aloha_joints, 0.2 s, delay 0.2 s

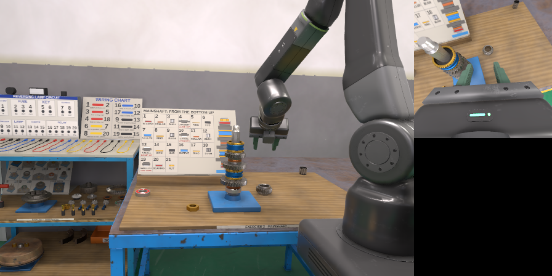R joints -28 23 111 103 -28 105, 475 123 231, 70 -14 -70, -20 -98 0, 49. Torso joints 484. Base. Camera -460 409 403, 98 -10 -16, -10 -99 3
[-0.488, 0.400, 1.945, 1.805, -0.484, 1.828, 0.44, 0.484, 0.000, 0.000, 0.000]

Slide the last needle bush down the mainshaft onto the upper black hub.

[-0.286, 0.548, 1.885, 1.555, -0.413, 2.026, 0.44, 0.484, 0.000, 0.000, 0.000]
